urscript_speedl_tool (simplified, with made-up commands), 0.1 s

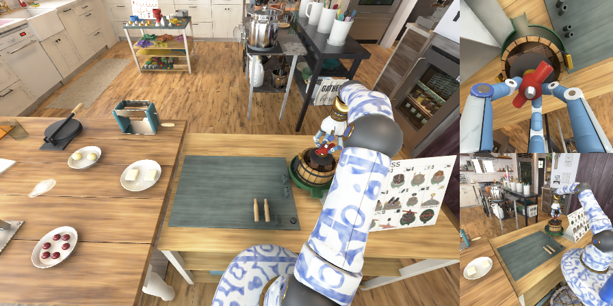R 396 586 579, 0 100 0, -54 0 84, 22, tips 0 -33 145, 10 8 144, -9 6 144. Base. Camera 795, 0 74 68, 100 0 0

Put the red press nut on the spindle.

speedl(in_tool([-0.010, -0.005, -0.004, 0.00, 0.00, 0.89]), a=5)
rq_move(243)
set_thumb([0.000, 0.000, 0.000])
set_index([0.000, 0.000, 0.000])
set_middle([0.000, 0.000, 0.000])
set_base([0.000, 0.000, 0.00])
